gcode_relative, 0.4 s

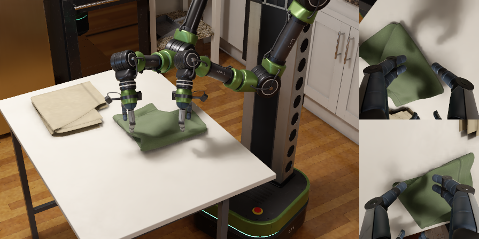R 656 -145 89, -5 -7 -100, -58 -81 8, 52, tips 0 -35 145, 12 34 147, -12 34 147. L 521 3 88, -7 -5 -100, 86 50 -9, 51, tips 0 35 145, 12 -34 146, -12 -34 146. Base. Camera 1879 1132 1287, -63 -54 -56, -64 76 0

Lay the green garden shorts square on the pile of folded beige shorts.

T1 G91 G1 X-0.3 Y-0.9 Z0.1 A0.0 B0.0 C0.0 S51.8
T2 G91 G1 X-0.3 Y-0.9 Z0.2 A0.0 B0.0 C0.0 S52.0
M100 (base) -15.6 -112.8 13.5
